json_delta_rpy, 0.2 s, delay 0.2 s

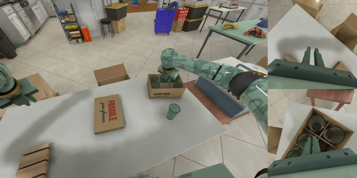R 597 -338 893, 23 -31 -92, -82 -57 -2, 5. L 504 361 983, 33 23 -91, 57 -82 0, 14. Base. Head -12 47. Camera 155 -17 1342, 66 -14 -74, -21 -98 0

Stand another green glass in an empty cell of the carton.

{"right": {"position": {"x": 0.4, "y": -0.1, "z": 0.5}, "grip": 0.18}}
